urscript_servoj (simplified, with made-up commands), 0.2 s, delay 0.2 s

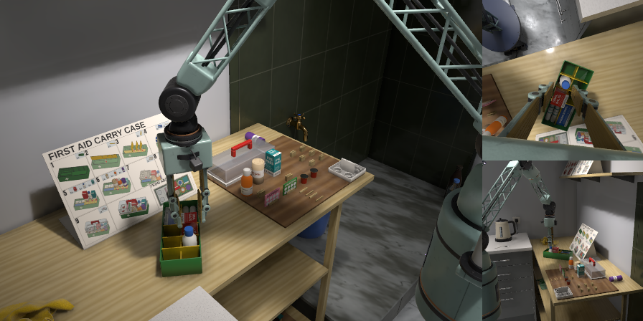R joints -43 41 103 0 36 66, 601 527 147, 1 0 -100, 40 92 1, 51. Torso joints 165. Camera -123 1015 847, 62 -58 -52, -69 -73 0
servoj([-0.7460, 0.7110, 1.7919, -0.0026, 0.6321, 1.1599])
rq_move(182)
set_torso([0.165])

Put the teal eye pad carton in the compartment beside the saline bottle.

servoj([-0.6204, 0.6498, 1.8820, -0.0030, 0.6110, 0.6129])
rq_move(155)
